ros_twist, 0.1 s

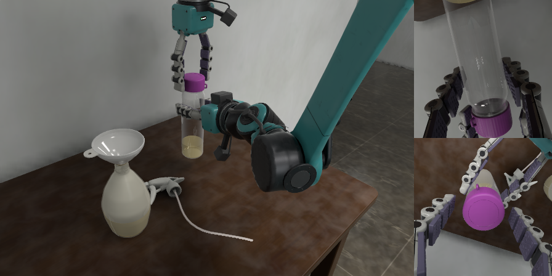R 721 -100 255, 0 1 -100, -21 98 1, 79. L 717 -100 188, 95 -18 -26, 19 98 0, 53. Camera 182 336 524, 63 -57 -52, -65 -76 3

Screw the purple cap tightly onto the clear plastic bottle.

right_twist: {linear: {x: 0.001, y: 0.005, z: -0.001}, angular: {x: 0.00, y: 0.00, z: 0.00}}
right_gripper: {position: 0.039}
left_twist: {linear: {x: 0.000, y: 0.000, z: 0.000}, angular: {x: 0.00, y: 0.00, z: 0.00}}
left_gripper: {position: 0.044}
